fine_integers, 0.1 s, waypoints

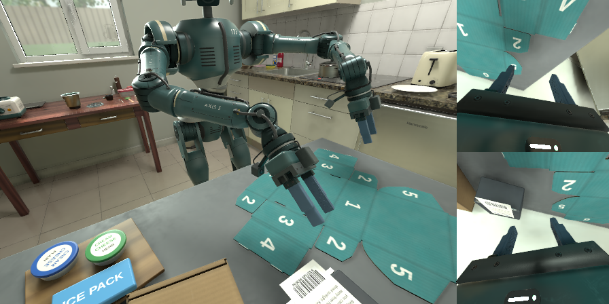R 744 -162 924, 79 3 -61, -30 89 -35, 68. L 618 235 927, 41 14 -90, -32 95 0, 73. Base. Camera 903 -443 1203, -76 44 -47, 52 85 -4
74424,-16225,92372,-5469,21742,-2253,6802,61770,23452,92713,-4408,26651,1012,7252,0,0,0

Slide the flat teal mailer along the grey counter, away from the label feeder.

74435,-16202,92370,-5490,21633,-2226,2802,61834,23529,92639,-4369,26657,900,3252,-5,16,4
